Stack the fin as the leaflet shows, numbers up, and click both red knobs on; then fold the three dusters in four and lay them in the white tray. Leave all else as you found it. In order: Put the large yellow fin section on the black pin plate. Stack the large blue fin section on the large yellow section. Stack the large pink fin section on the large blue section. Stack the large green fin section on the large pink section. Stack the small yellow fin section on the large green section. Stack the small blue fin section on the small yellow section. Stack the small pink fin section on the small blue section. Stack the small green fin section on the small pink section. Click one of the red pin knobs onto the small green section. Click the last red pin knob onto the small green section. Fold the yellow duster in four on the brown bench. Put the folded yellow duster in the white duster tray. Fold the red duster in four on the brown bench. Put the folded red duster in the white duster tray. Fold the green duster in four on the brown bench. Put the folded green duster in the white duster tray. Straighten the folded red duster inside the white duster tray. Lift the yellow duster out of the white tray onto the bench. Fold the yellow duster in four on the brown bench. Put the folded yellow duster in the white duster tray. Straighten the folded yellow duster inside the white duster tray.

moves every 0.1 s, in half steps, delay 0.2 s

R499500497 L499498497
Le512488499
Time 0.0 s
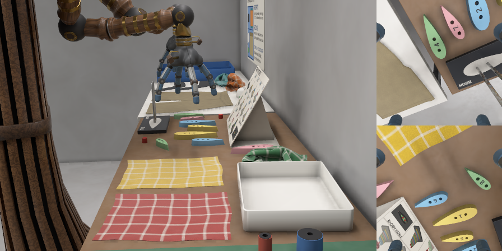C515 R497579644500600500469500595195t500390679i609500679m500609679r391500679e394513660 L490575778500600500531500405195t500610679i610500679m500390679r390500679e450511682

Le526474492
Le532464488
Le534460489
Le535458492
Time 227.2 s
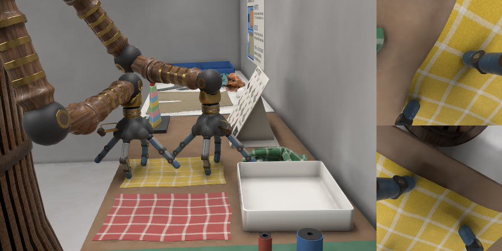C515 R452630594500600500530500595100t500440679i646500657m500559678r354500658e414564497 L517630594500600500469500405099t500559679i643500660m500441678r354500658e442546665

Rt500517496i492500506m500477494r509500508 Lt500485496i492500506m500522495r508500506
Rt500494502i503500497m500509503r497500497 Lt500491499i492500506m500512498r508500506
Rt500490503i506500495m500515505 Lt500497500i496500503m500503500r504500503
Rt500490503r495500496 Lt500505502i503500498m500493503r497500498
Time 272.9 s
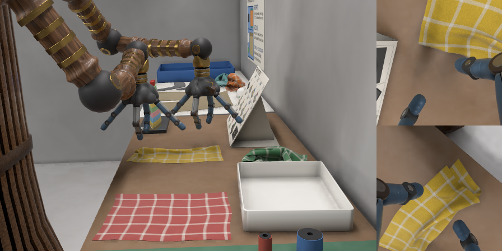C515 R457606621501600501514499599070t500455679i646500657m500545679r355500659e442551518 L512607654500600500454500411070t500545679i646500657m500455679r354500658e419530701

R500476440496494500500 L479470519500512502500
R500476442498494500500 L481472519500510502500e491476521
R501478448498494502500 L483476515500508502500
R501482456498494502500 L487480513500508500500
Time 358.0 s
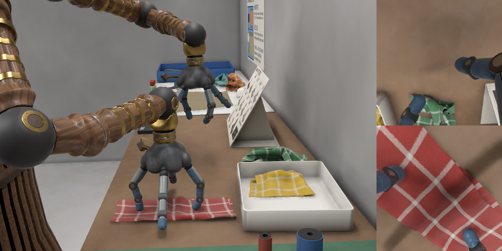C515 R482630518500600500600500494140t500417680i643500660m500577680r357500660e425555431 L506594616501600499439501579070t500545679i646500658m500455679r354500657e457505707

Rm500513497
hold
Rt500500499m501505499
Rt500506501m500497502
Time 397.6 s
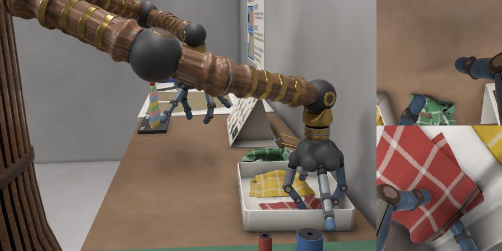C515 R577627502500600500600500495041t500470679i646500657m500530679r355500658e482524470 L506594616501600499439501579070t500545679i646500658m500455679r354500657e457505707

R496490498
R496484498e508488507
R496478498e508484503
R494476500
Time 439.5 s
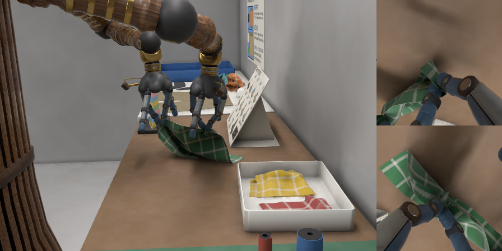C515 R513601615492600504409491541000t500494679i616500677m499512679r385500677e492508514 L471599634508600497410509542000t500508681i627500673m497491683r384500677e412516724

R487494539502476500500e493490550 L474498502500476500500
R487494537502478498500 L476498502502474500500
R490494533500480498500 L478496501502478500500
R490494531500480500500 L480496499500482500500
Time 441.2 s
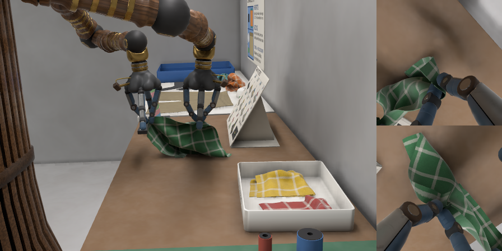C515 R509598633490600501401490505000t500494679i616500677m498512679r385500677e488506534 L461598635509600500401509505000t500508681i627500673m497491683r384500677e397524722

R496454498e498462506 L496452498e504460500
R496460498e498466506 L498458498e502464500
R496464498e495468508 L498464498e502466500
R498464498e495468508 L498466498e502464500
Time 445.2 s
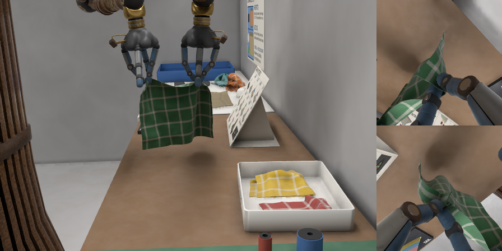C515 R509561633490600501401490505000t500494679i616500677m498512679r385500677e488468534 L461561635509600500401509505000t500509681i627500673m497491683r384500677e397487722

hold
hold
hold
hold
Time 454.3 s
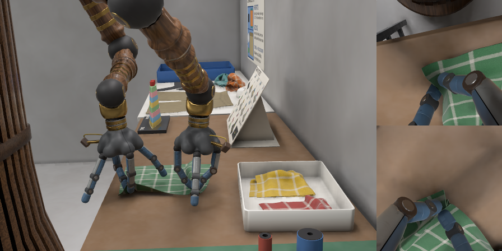C515 R502628546491600500400491504004t500488677i627500671m499512674r373500671e474497467 L451628547509600500446505584001t500513678i632500669m498492680r374500671e440535649

R502502500m500506501 L494500494t500506499m500490499
R502500500 L496500494m500497500
R504500500 L496498494t500499500
R504502500 L496498494
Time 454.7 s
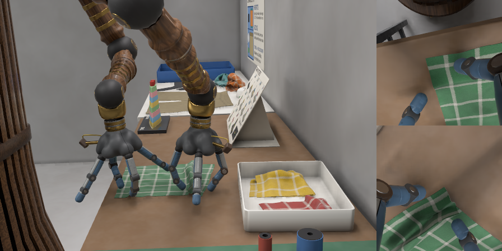C515 R503628546491600500400491504063t500459678i644500659m500542679r355500658e474498468 L450628546509600500446505584065t500543679i644500660m500458679r355500659e439536647

R502500500 L496500494i502500498
R502498500 L496500494
R504498500 L497498492
R504498500 L497498492i503500497
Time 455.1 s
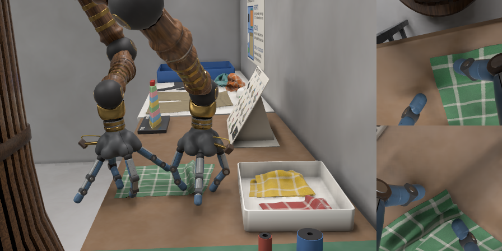C515 R504629546491600500400491504064t500458678i646500657m500542679r354500657e475498468 L450628544509600500446505584065t500542679i644500659m500458679r354500658e439537646

R502498500 L496500494
R502498500 L496500494
R504498500 L496498494
R504498500 L496498494
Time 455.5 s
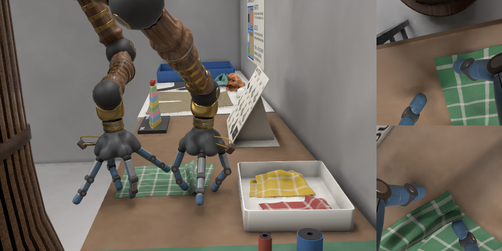C515 R505629545491600500400491504064t500458678i646500657m500542679r354500657e475498468 L449628542509600500446505584064t500542679i644500660m500458679r354500658e438537644

R500494500 L496496496
R498490500 L498492500
R498486500 L498484502
R498480502 L498480502
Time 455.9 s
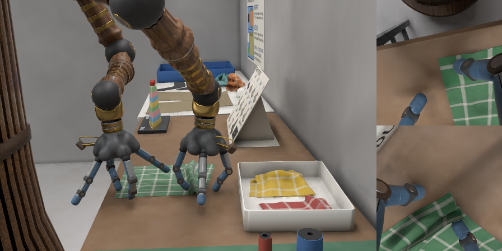C515 R506628545491600500400491504064t500458678i646500657m500542679r354500657e475498469 L449627541509600500446505584064t500542679i644500660m500458679r354500658e438538643

R498474500 L498476500
R498472500 L498472500
R498470500 L498470500
R498470500 L498470500
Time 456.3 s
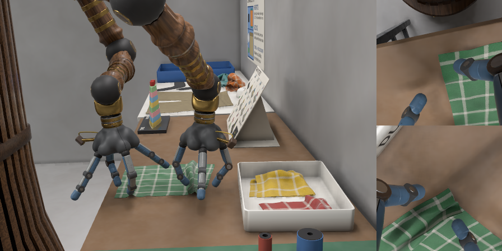C515 R506624545491600500400491504064t500458678i646500657m500542679r354500657e476496467 L449623541509600499446505584064t500542679i644500660m500458679r354500658e439537644

R498474500500500500500e508484495 L498474500
R498480502e508486497 L498480500
R498484502e504492498 L500486502
R498488500e502496500 L500488502
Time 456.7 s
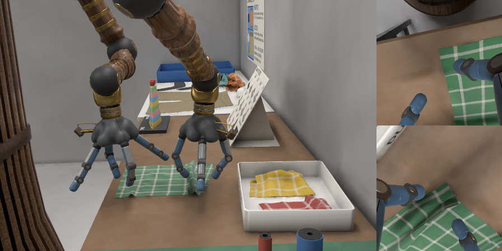C515 R506618545492600500400492504064t500458678i646500657m500542679r354500657e477492464 L449617541509600499446505584064t500542679i644500660m500458679r354500658e439537645

hold
R498498502
L498500500
hold
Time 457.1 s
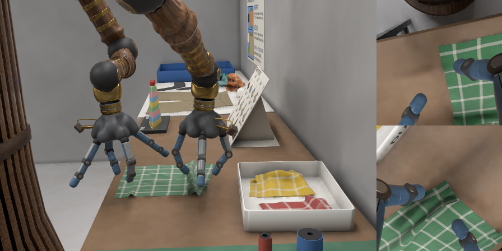C515 R506616545492600500400492504064t500458678i646500657m500542679r354500657e477490463 L449614541509600499446505584064t500542679i644500660m500458679r354500658e440537645

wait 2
R498498504500502498500
R499496508
R503494516500504498500 L496498502502502498500
R504494526498508496500 L494498502502504498500
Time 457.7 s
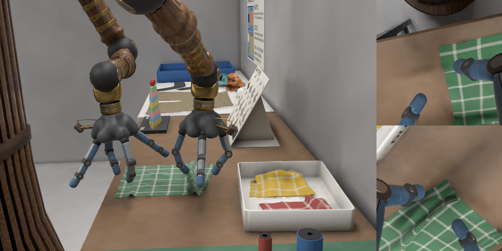C515 R506616546492600501400492505064t500458678i646500657m500542679r354500657e477491463 L449615541509600500446505584064t500542679i644500660m500458679r354500658e440537645

R506492536498510494500 L494500500500506498500
R509490543499512492500 L494500500500506498500
R509490547499514492500 L494498502500506498500
R509490549500518494500 L494498502500506498500
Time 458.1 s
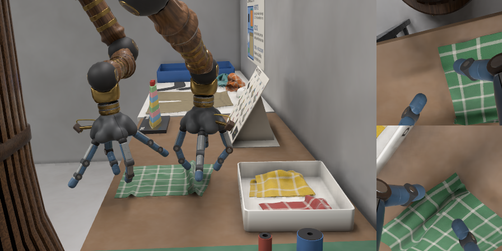C515 R508614552495600500401495511064t500458678i646500657m500542679r354500657e478491467 L448615541510599500449505586064t500542679i644500660m500458679r354500658e440536644

R507494545500522494500e508506537 L492498501502508498500
R504498536498526496500 L490498499502510498500
R502500532500528498500 L490500499502510496500
R500502530500530498500 L488500499502512496500
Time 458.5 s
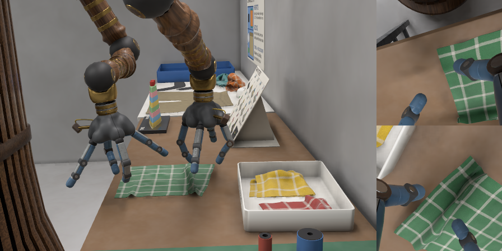C515 R510613562500600500404500527064t500458678i646500657m500542679r354500657e480493475 L447614541512599501454505589064t500542679i644500660m500458679r354500658e442536644

R500504528500530498500 L488498499502514496500
R502502528500530500500 L488498499502514496500
R500502530500530500500 L488498501502512496500
R500502530500530498500 L488498501502514496500
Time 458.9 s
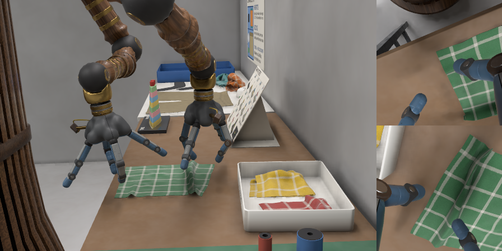C515 R511614569500600499413500549064t500458678i646500657m500542679r354500657e479496481 L445614541515599501463505593064t500542679i644500660m500458679r354500658e444535643

R500504528502530498500 L488498499502514496500
R500504524502530500500e496510526 L486500499502514496500
R501504518500530500500 L486500499502514496500
R497504514500530498500 L488498499502514494500
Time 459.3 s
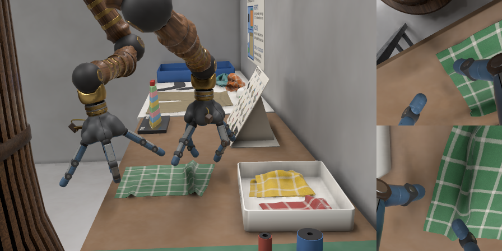C515 R511615576500600500427500568064t500458678i646500657m500542679r354500657e478500487 L443614541518598501474504596064t500542679i644500660m500458679r354500658e447534642

R495506508500530498500 L488498501502514494500
R496506504500530500500 L486498501502514496500
R496508502500530500500 L488500501502514496500
R494508502500530498500 L488500501502514496500
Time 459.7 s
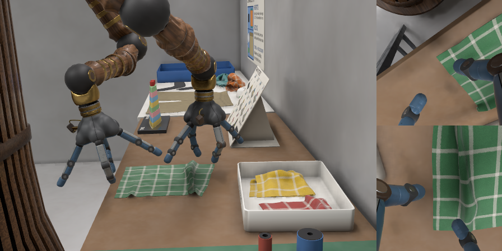C515 R511616578500600500445500584064t500458678i646500657m500542679r354500657e476503490 L441614541522598500485503599064t500542679i644500660m500458679r354500658e449532641

R494508502500530498500 L488500505502512496500
R496508502500530500500e494510506 L487502509502510496500
R496508502500530500500 L487502509502508498500
R496506502500530500500 L489502507500508498500
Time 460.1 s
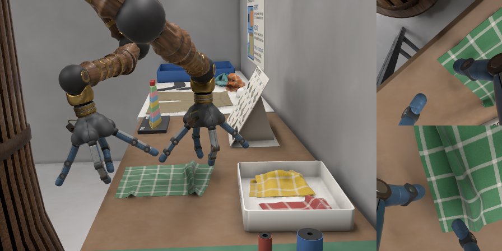C515 R510619579500600500467500594064t500458678i646500657m500542679r354500657e474506491 L438614542525597500495502600064t500542679i644500660m500458679r354500658e451531640

R494508502500530500500 L489502509500508498500
R494512500500528498500 L489502511502506498500
R494518500500524498500 L491502511502504498500
R496522498500518500500 L493502510502504498500
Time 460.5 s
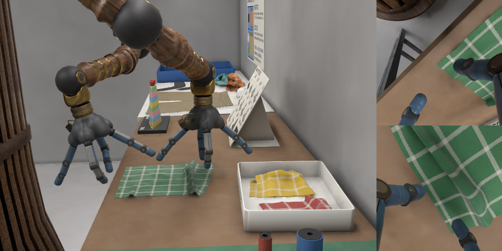C515 R510621579500600500490500600064t500458678i646500657m500542679r354500657e472509491 L436615544526597499501501600064t500542679i644500660m500458679r354500658e453530641

R496524498500512500500 L495502508
R496524498500508500500 L496502506500502498500
R496516498 L496500502500502498500
R496508498500502498500 L496500502
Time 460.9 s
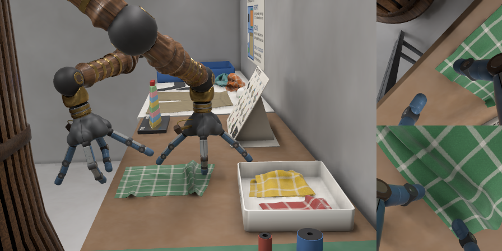C515 R509626579500600499503501600064t500458678i646500657m500542679r354500657e469513493 L435615546527596499504500600064t500542679i644500660m500458679r354500658e454529641

R498504498 L496500500
hold
hold
hold
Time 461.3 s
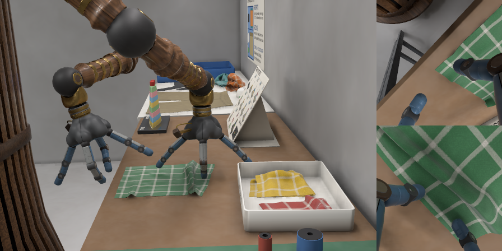C515 R509628579500600499505501600064t500458678i646500657m500542679r354500657e468514494 L435616547528596499504500600064t500542679i644500660m500458679r354500658e454529641

hold
R498500498502500500500
R496504498
R496506500
R498506500e503496508
R498506500
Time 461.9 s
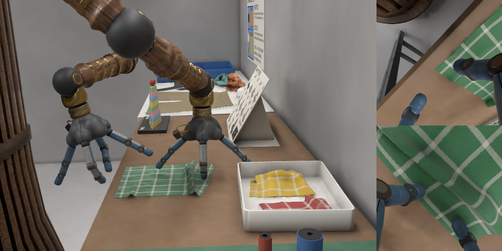C515 R509629579500600500505500600064t500458678i646500657m500542679r354500657e467514493 L435616547528596499504500600064t500542679i644500660m500458679r354500658e454529641

R498504500
hold
Rt500500501
hold
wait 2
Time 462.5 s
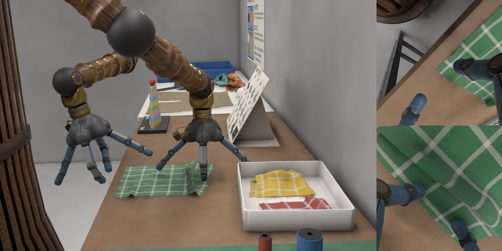C515 R509630579500600500505500600064t500458679i646500657m500542679r354500657e468514494 L435616547528596499504500600064t500542679i644500660m500458679r354500658e454529641

hold
R500502500502498500500
R502502500502496500500
R504502500500494500500
R508502503500494500500
R512502503502492500500t500499500
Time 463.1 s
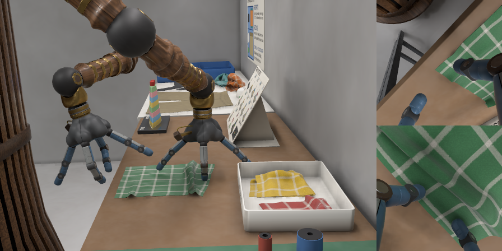C515 R510630579500600500503500600063t500459679i646500657m500542679r354500657e468514495 L435616547528596499504500600064t500542679i644500660m500458679r354500658e454529641

R514502505502490500500
R514502505500490500500
R514502503500490500500
R516500505502490498500m499501500
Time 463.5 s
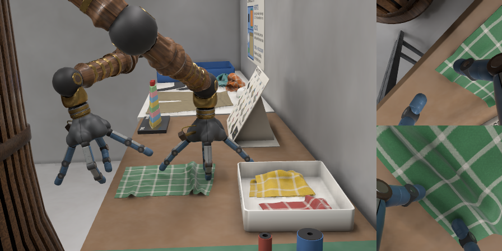C515 R512630580499600500497500600063t500459679i646500657m500541679r354500657e469513497 L435616547528596499504500600064t500542679i644500660m500458679r354500658e454529641

R516500505502492498500
R514502503500490500500t500498501
R514502503500490500500
R512500503502492500500
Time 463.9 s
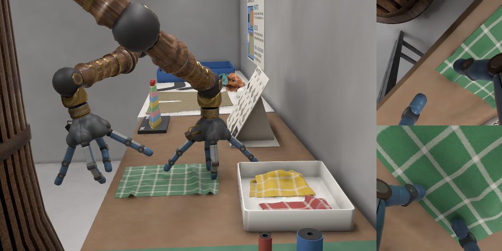C515 R516630581500600500490500600063t500459679i646500657m500542679r354500657e470512500 L435616547528596499504500600064t500542679i644500660m500458679r354500658e454529641

R508502503502494500500
R506502502502494498500
R504502502
R502502500502498500500
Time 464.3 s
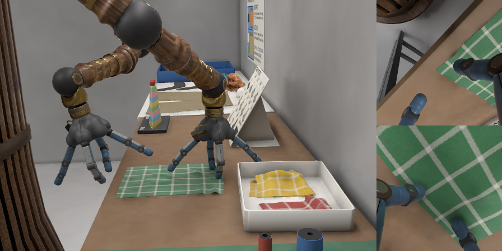C515 R519630581499600500484500599064t500458679i646500657m500542678r354500657e471510503 L435616547528596499504500600064t500542679i644500660m500458679r354500658e454529641

hold
hold
R498500500
R498498498
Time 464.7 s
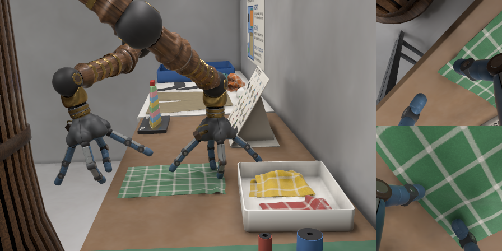C515 R519630582500600500482500598064t500458679i646500657m500542678r354500657e471510503 L435616547528596499504500600064t500542679i644500660m500458679r354500658e454529641

R498494498
R498488498500502500500
R500486496500504498500
R501486492500506498500t500501499
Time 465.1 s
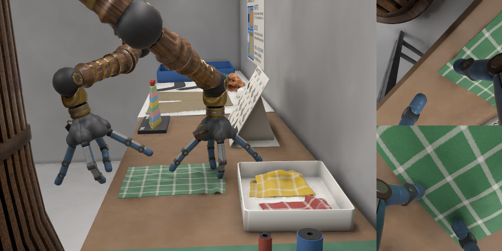C515 R519630582500600500482500598065t500457679i646500657m500542678r354500657e471510503 L435616547528596499504500600064t500542679i644500660m500458679r354500658e454529641

R501490486500510500500
R501494484500510500500e503496490
R503496482500510500500e503496490
R503496480500512500500e501500488
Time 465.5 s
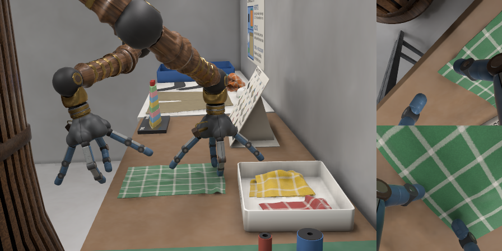C515 R520627580500600500488500599064t500458679i646500657m500542678r354500657e472510500 L435615547528596499504500600064t500542679i644500660m500458679r354500658e454529641

R501498482500510500500
R501498486500508500500
R501498490500506500500
hold
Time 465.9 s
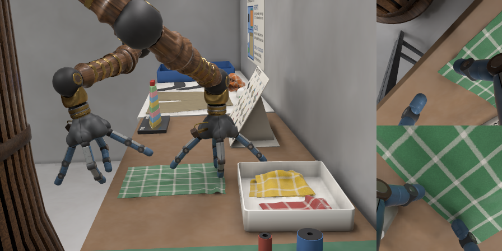C515 R521627576500600500496500600064t500458678i646500657m500542678r354500657e472510496 L435616547528596499504500600064t500542679i644500660m500458679r354500658e454529641

hold
R498498500
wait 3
L498498500
R498496498e504508496 Le502510504
Re507514492 Le504518504
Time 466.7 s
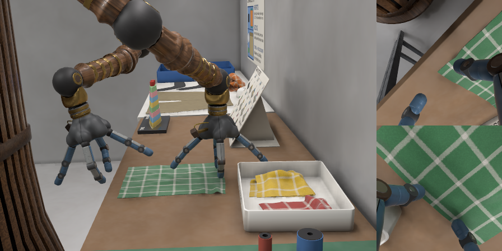C515 R521627575500600500498500600064t500458678i646500657m500542678r354500657e472510495 L435616547528596499504500600064t500542679i644500660m500458679r354500658e454529641

R498498500e507518490 Le506522502
Re509518491 Le506524502
Re509522489 Le506530502
Re509524489 Le506532502
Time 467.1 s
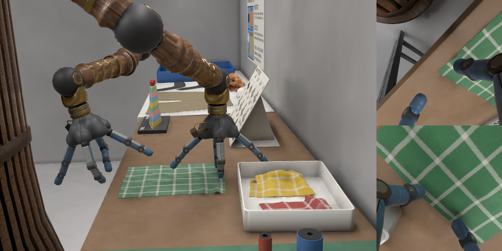C515 R521627575501600500498500600064t500458678i646500657m500542678r354500657e472512493 L435615547528596499504500600064t500542679i644500660m500458679r354500658e455532642

Re509526489 Le506534500
Re509526489 L498498500e506534500
Re509526491 Le506536500
Re511524491 Le506536498
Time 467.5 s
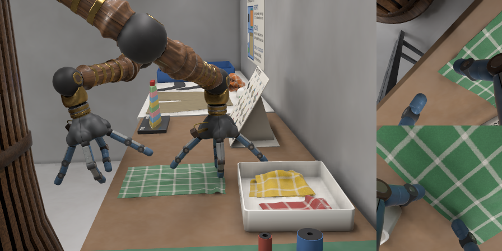C515 R521627575501600500498500600064t500458678i646500657m500542678r354500657e474518489 L435615547528596499504500600064t500542679i644500660m500458679r354500658e456540642

Re511524491 Le504538498
Re509524493 Le504536498
Re506522494 Le504530498
Re506516496 L498502500e502524498
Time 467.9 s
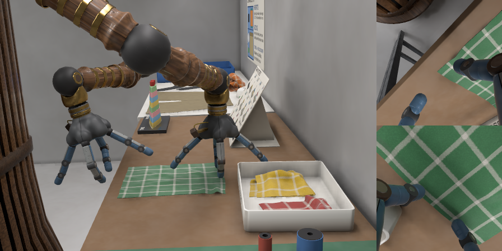C515 R521627575501600500498500600064t500458678i646500657m500542678r354500657e476524486 L435615547528596499504500600064t500542679i644500660m500458679r354500658e457548642

R498500500e506512498 L498502500e502520498
Re504510500 Le502516498
hold
hold
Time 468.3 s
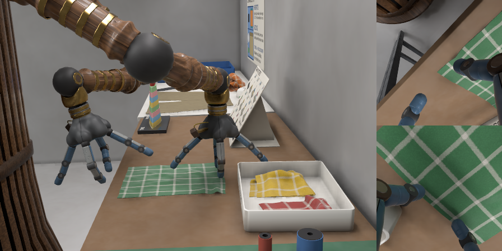C515 R521627575501600500498500600064t500458678i646500657m500542678r354500657e478528484 L435615547528596499504500600064t500542679i644500660m500458679r354500658e458554642

L498502500
hold
hold
hold
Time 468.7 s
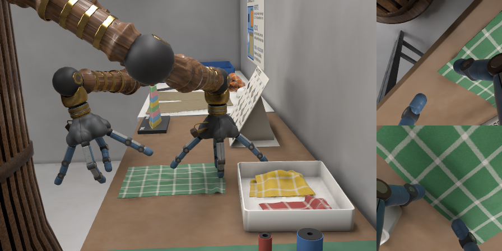C515 R521627575500600500498500600064t500458678i646500657m500542678r354500657e478528484 L435615547528596499504500600064t500542679i644500660m500458679r354500658e458555641

L500500502
L500502506
R498500500 L501502514
L505504520
R498500500 L508506527500498502500
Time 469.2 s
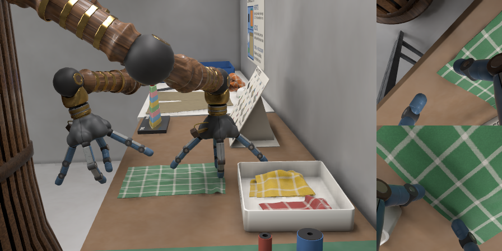C515 R521627575500600500498500600064t500458678i646500657m500542678r354500657e478528484 L435616548528596499504500600064t500542679i644500660m500458679r354500658e458555642

R498502500 L510508533
L510508537500498502500
R498502500500502500500 L511510539500498502500
L511510541500498502500
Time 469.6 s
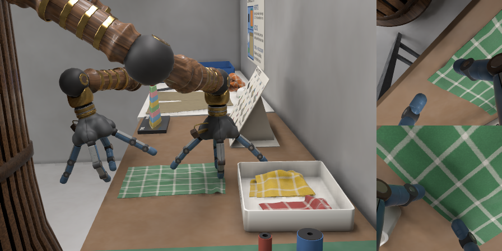C515 R521627575500600500498500600064t500458678i646500657m500542678r354500657e478528484 L437618554527596499503500600064t500542679i644500660m500458679r354500658e459552648

R498502498 L511508541500498502500
L511508539500498502500
R498502500 L511510539
R498502500 L512516535
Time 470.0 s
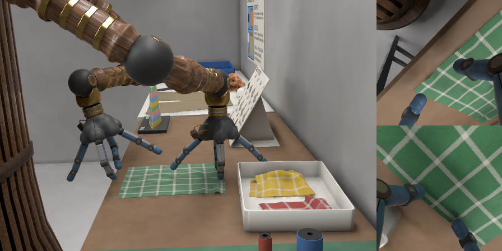C515 R521628575500600500499500600064t500458678i646500657m500542678r354500657e477529484 L441620563526597499502501600064t500542679i644500660m500458679r354500658e461546658

L512522531500498502500
R498500498 L514524527
L510524523
R498500500 L509520517
